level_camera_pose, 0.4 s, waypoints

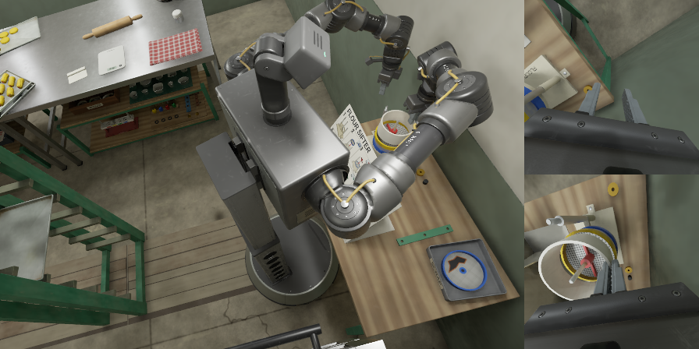R 413 956 701, -10 99 -2, 97 10 23, 4. L 367 1021 929, 0 100 0, 53 0 85, 40. Base. Camera 1154, -13 87 47, 99 15 0
R603739425490599498597510523004 L592755482500600500553500585040 B500500500

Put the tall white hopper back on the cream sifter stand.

R604742425490599498597510523000 B501500501
